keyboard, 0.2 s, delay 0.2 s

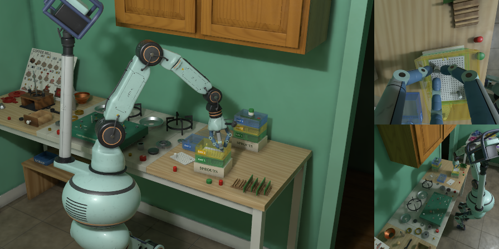R 161 993 1987, 19 98 -6, -89 14 -44, 18, tips 0 -17 146, 15 8 147, -15 8 146. Base. Camera 1116, 0 41 91, 100 0 0

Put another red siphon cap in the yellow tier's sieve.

> a2 r11 q1
